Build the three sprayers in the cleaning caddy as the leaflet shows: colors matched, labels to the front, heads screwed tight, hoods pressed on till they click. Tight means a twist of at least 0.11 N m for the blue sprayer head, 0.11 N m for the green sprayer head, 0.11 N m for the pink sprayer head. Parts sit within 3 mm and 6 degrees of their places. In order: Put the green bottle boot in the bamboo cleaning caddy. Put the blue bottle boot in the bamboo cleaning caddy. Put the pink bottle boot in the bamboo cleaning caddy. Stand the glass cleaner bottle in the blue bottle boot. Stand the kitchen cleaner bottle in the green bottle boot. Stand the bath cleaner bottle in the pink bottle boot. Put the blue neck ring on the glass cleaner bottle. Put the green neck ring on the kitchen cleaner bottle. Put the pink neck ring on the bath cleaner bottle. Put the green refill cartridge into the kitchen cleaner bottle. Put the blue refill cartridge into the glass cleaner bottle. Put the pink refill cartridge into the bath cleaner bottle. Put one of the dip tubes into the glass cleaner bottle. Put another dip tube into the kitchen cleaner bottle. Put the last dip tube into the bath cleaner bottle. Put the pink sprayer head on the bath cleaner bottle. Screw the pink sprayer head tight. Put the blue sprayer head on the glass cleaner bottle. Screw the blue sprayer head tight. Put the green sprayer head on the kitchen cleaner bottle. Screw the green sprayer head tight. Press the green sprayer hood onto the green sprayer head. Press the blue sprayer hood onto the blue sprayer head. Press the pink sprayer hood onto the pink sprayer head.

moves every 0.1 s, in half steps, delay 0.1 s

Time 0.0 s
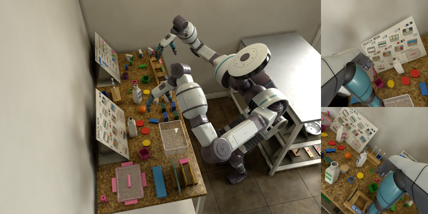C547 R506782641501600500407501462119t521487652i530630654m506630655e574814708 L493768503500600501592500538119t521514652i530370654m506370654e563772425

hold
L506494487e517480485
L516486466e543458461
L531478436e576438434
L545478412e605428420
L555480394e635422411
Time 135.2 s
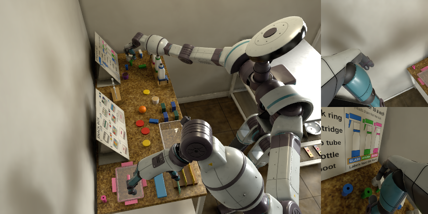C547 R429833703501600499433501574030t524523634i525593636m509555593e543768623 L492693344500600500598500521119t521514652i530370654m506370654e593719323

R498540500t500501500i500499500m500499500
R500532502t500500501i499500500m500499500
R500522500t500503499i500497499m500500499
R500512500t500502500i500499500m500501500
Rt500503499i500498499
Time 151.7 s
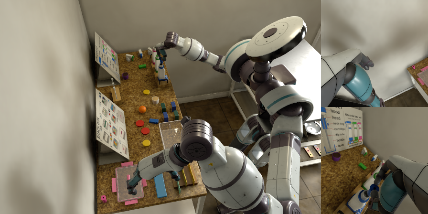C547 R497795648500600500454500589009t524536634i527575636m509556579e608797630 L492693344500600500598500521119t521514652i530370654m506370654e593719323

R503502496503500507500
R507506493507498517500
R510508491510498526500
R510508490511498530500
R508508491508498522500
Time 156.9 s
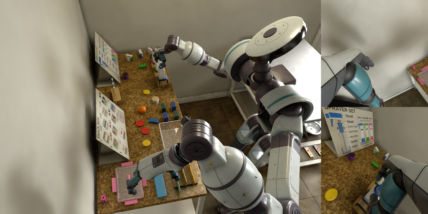C547 R492800635493599487445507583025t524527633i525590635m509554593e610803624 L492693344500600500598500521119t521514652i530370654m506370654e593719323

R459488371500470498500
R459490369500470500500
R459494369500470500500e441490498
R457494369500470500500
R457492369500470500500
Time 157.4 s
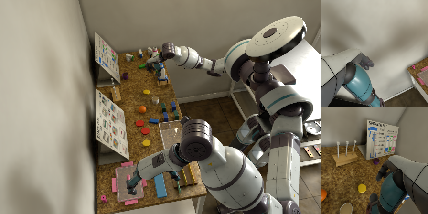C547 R481797602498599488425506566025t524527633i525590635m509554593e596801624 L492693344500600500598500521119t521514652i530370654m506370654e593719323

R459494369500468500500
R459494369500468500500
R457494369500470500500
R457492369500470500500
R457494369500470500500
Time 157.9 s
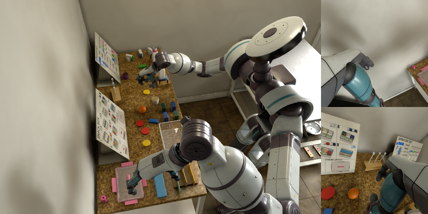C547 R470795568501600490410505544025t524527633i525590635m509554593e575799619 L492693344500600500598500521119t521514652i530370654m506370654e593719323

R458494367500470502500
R458494367500470502500
R460492367498470502500
R460492367500470502500
R458494367500470502500
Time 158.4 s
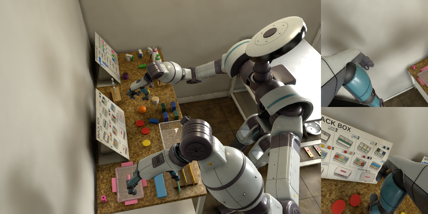C547 R459793534504600492402505519025t524527633i525590635m509554593e553800604 L492693344500600500598500521119t521514652i530370654m506370654e593719323

R458494367500470502500
R458494367500470502500
R460494367500470502500
R460494367500470502500
R458494367500470502500e443480417
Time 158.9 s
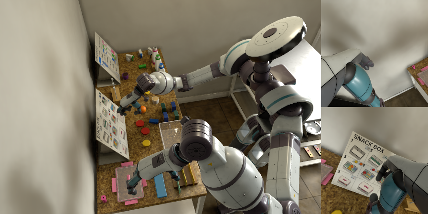C547 R448792501505600495400505492025t524527633i525590635m509554593e535799582 L492693344500600500598500521119t521514652i530370654m506370654e593719323

R458492367499470504500
R460492367499470504500
R460494367499470504500
R460494367499470504500
R460494367499470504500
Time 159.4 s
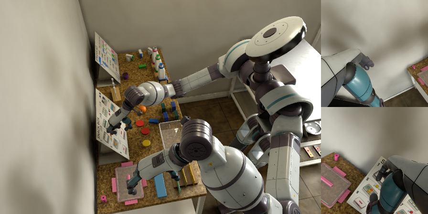C547 R437790467505600498406504466025t524527633i525590635m509554593e520792559 L492693344500600500598500521119t521514652i530370654m506370654e593719323

R460492367499470504500
R460492367499470504500
R460492367499470504500
R460500367497470504500
R459508369497470504500
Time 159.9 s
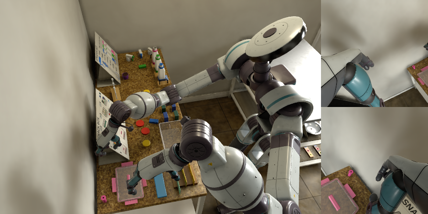C547 R426788433504600500419503442025t524527633i525590635m509554593e510781534 L492693344500600500598500521119t521514652i530370654m506370654e593719323

R461528374497472504500
R464548380497474506500
R471578398499476506500e499454425
R478600417499480504500e494450450
R481608444497488504500e493456468
